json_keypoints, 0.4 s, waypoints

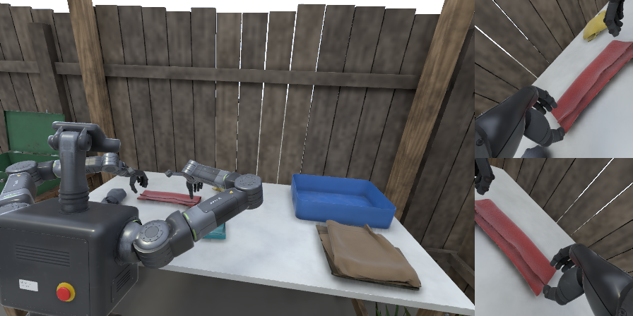R 577 -145 76, 11 3 -99, 97 23 11, 42, tips 15 19 124, 21 75 125, 4 76 126, -13 76 122, -28 78 109. L 574 137 75, 10 -3 -99, -95 30 -11, 42, tips 15 -18 124, 21 -75 125, 4 -75 125, -13 -76 121, -28 -78 110. Base. Camera -361 -491 641, 93 12 -35, 14 -99 4
{"right": {"points": [564.7, -148.6, 195.0, 547.7, -152.6, 72.3, 607.2, -138.2, 79.1], "thumb": [14.9, 18.8, 124.1], "index": [21.3, 75.2, 125.4], "middle": [4.2, 75.6, 125.7], "ring": [-12.6, 75.7, 121.7], "little": [-27.8, 77.8, 109.0]}, "left": {"points": [561.7, 140.5, 194.1, 544.6, 146.1, 71.5, 603.4, 127.7, 78.2], "thumb": [14.9, -18.4, 124.2], "index": [20.7, -75.3, 125.3], "middle": [4.2, -75.4, 125.0], "ring": [-12.7, -75.6, 121.4], "little": [-27.8, -77.8, 109.5]}, "base": [0.0, 0.0, 0.000]}

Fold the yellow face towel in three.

{"right": {"points": [565.0, -148.2, 203.5, 547.3, -152.7, 80.9, 606.5, -137.9, 87.2], "thumb": [15.2, 18.6, 124.2], "index": [21.1, 75.3, 125.6], "middle": [4.1, 75.5, 125.7], "ring": [-12.9, 75.5, 121.6], "little": [-27.7, 77.9, 109.0]}, "left": {"points": [563.2, 140.6, 203.6, 545.1, 146.0, 81.1, 604.1, 127.1, 87.4], "thumb": [15.0, -18.2, 123.9], "index": [21.1, -75.7, 125.0], "middle": [3.9, -75.8, 124.7], "ring": [-12.5, -75.4, 121.3], "little": [-27.6, -77.3, 109.4]}}
